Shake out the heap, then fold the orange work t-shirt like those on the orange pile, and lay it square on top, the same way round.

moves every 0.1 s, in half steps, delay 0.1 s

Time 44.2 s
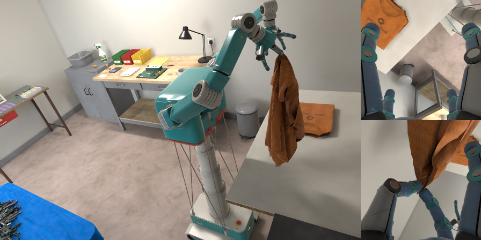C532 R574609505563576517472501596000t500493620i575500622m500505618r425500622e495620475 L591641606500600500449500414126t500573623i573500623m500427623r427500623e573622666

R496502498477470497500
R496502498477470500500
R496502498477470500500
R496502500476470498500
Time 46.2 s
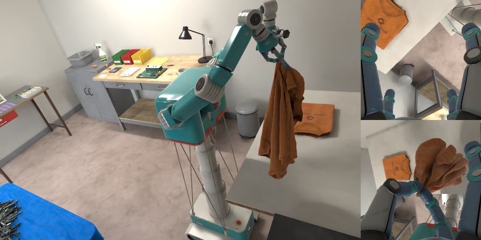C532 R573613503549587508413549495000t500492621i575500622m500505618r425500622e498618482 L591641606500600500449500414126t500573623i573500623m500427623r427500623e573622666

hold
hold
hold
hold
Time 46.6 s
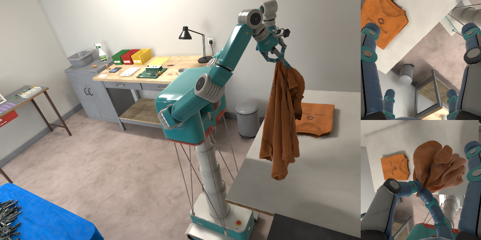C532 R573613503549587508413549494000t500492621i575500622m500505618r425500622e498618482 L591641606500600500449500414126t500573623i573500623m500427623r427500623e573622666

hold
hold
hold
hold
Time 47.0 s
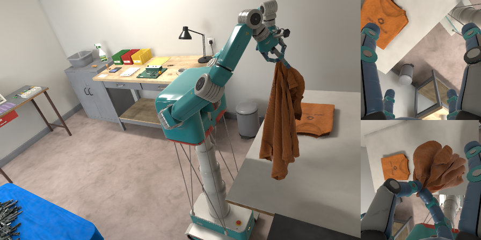C532 R573613503549587508413549494000t500492621i575500622m500505618r425500622e498618482 L591641606500600500449500414126t500573623i573500623m500427623r427500623e573622666

hold
hold
hold
hold
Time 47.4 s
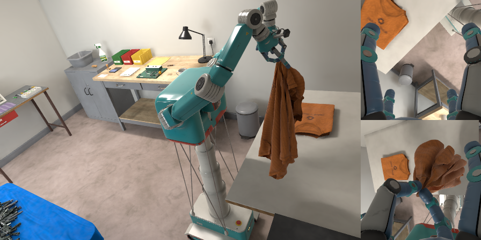C532 R573613503549587508413549494000t500492621i575500622m500505618r425500622e498618482 L591641606500600500449500414126t500573623i573500623m500427623r427500623e573622666

hold
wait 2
Li501500499r499500499
Li507500497r493500497
Li514500493r486500493
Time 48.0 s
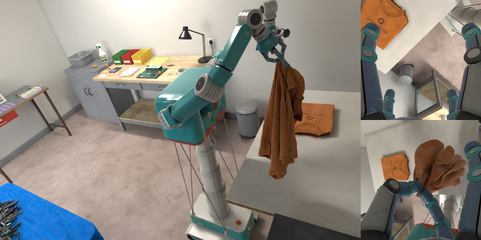C532 R573613503549587508413549494000t500492621i575500622m500505618r425500622e498618482 L591641606500600500449500414126t500573623i573500623m500427623r427500623e573622666

Li516500491r484500491
Li516500489r484500489
hold
Li507500494r493500494
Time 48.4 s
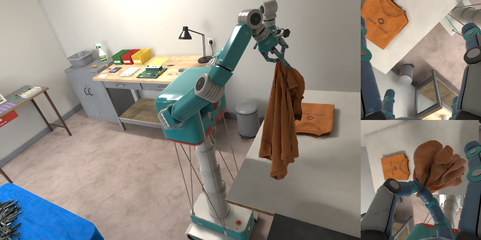C532 R573613503549587508413549494000t500492621i575500622m500505618r425500622e498618482 L591641606500600500449500414126t500573623i591500613m500427623r409500613e573622666

hold
hold
L499510491498492508500t500492500m500509500
L500522479496486516500t500488500m500512500
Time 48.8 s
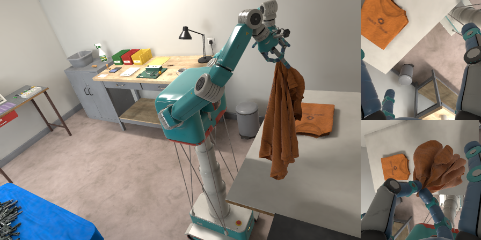C532 R573613503549587508413549494000t500492621i575500622m500505618r425500622e498618482 L591641606499600500449499414126t500572623i596500609m500428623r404500609e573623666

R498498501 L500526477495482519500t500489500m500511500
L500526477496482516500t500492499m500511499
L500526477494482517500t500494500m500511500
L498526478495482519500t500495500m500511500
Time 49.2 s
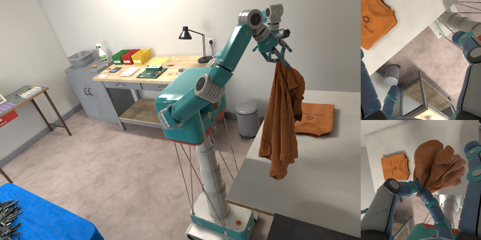C532 R573613503549587508413549494000t500492621i575500622m500505618r425500622e498618482 L591648600486599496462491408101t500558623i596500608m500443623r404500608e576625663

L498526478495482519500t500494500m500512500
L500528477494482517500t500493500m500505500
L500526477494482517500t500492500m500505500
L498526478497484518500t500492500m500503500
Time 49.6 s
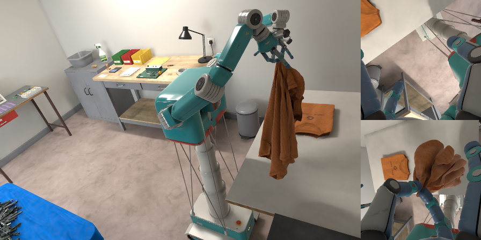C532 R573613503549587508413549494000t500492621i575500622m500505618r425500622e498618482 L591653595475596490475483405084t500552623i596500608m500454623r404500608e578627662

L498526478497484518500t500501500m500506500
L500526477494482517500t500491499i497500502m500522496r503500502
L498528478494482517500t500497500i501500500m500501500r499500500e506510499
L498526478495482519500m500495500
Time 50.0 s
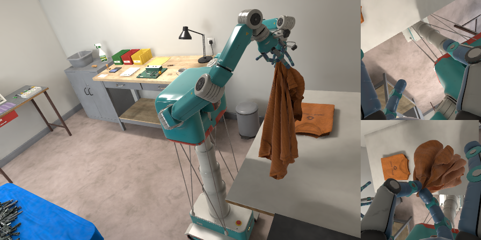C532 R573613503549587508413549494000t500492621i575500622m500505618r425500622e498618482 L591660589463591482492477403063t500543623i595500609m500467622r405500609e580631661

L498526478495482519500
L498526478494482517500
L498528478494484517500
L498528478495482519500
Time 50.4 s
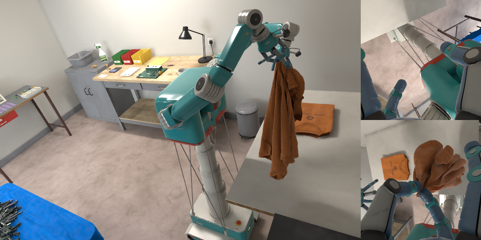C532 R573613503549587508413549494000t500493621i575500622m500505618r425500622e498618482 L591666584453584473508473404071t500543623i597500608m500458623r403500608e582634660

L500526477497482518500
L498526478497482518500
L498526478494482517500
L498528478494482517500
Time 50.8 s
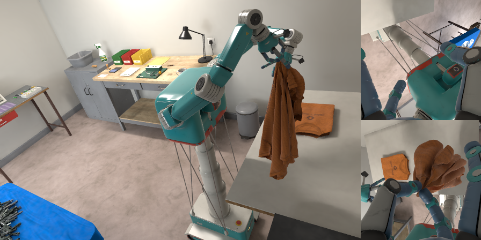C532 R573613503549587508413549494000t500493621i575500622m500505618r425500622e498618482 L591672579447577465523473406072t500543623i597500608m500458623r403500608e584637660

L498526478494482517500
L498526478495482519500
L498526478495484519500
L498528478494482517500
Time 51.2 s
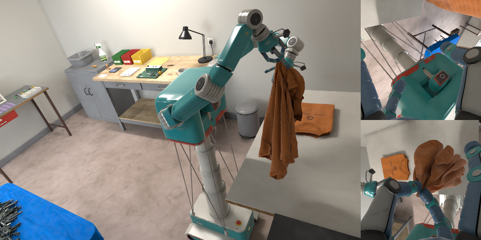C532 R573613503549587508413549494000t500493621i575500622m500505618r425500622e498618482 L591678573442568454539474412072t500543623i597500608m500458623r403500608e586642660

L498528478494482517500
L498526478497482518500
L498526478497482518500e505516497
L498526478494482517500
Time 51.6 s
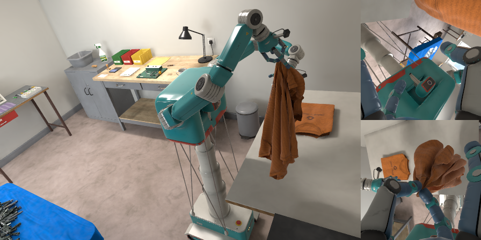C532 R573613503549587508413549494000t500493621i575500622m500505618r425500622e498618482 L592685567440557443555478420072t500543623i597500608m500458623r403500608e587648659

L497528479494482517500
L497528479495482519500
L498526478495482519500
L498526478494482517500
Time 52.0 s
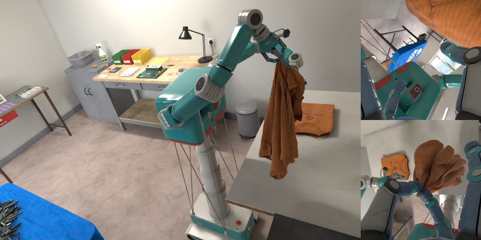C532 R573613503549587508413549494000t500493620i575500622m500505618r425500622e498618482 L591691562441546433568484429072t500543623i597500608m500458623r403500608e589653659

L497526476496484516500
L497526476497482518500
L498526478495482519500
L497528479494482517500
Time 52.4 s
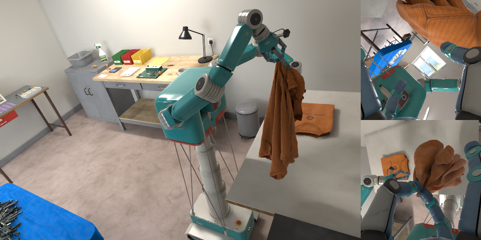C532 R573613503549587508413549494000t500493620i575500622m500505618r425500622e498618482 L592698556445536425579492439072t500543623i597500608m500458623r403500608e590660658

L498528478494482517500
L498524480496484516500
L497514488497490511500
hold
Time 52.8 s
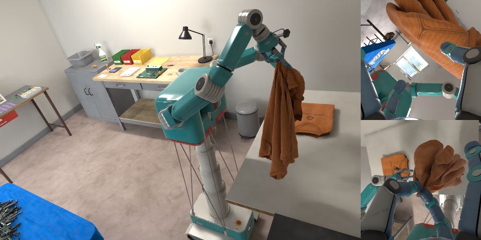C532 R573613503549587508413549494000t500493620i575500622m500505618r425500622e498618482 L592703551450527418585499448072t500543623i597500608m500458623r403500608e590665658

L498498501
hold
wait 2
L497494502
hold
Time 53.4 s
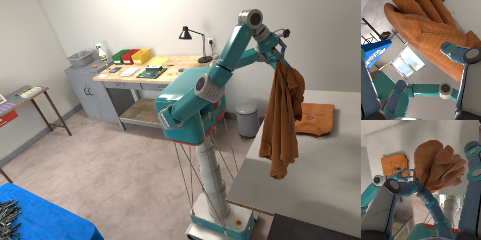C532 R573613503549587508413549494000t500493620i575500622m500505618r425500622e498618482 L592704551451526417586500449072t500543623i597500608m500458623r403500608e590666658

L497494502
hold
hold
hold
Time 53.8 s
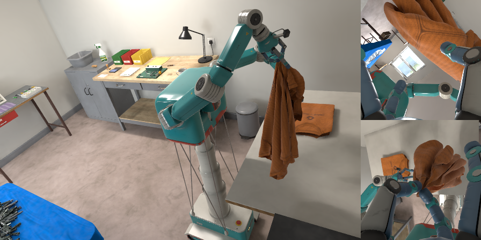C532 R573613503549587508413549494000t500493620i575500622m500505619r425500622e498618482 L591703551451526417586500449072t500543623i597500608m500458623r403500608e590666658

L492506486497500502500t500508500m500491501
L488514472493500504500t500517500m500483501
L488518468491498505500t500520500m500477500
L488516468491498505500e505530476
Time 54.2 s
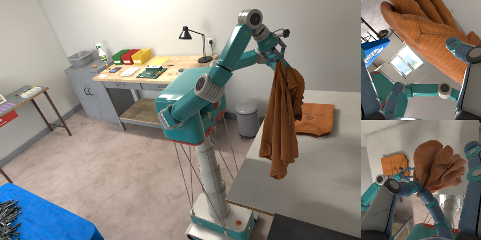C532 R573613503549587508413549494000t500493620i575500622m500505619r425500622e498618482 L590705547450522416586500449095t500555624i597500608m500446624r403500608e591669656

L486516469491500505500t500509499e504530475
L486514469491500505500e504530472
Re495498503 L486514469491500505500t500503500
L485510470490500503500t500501500
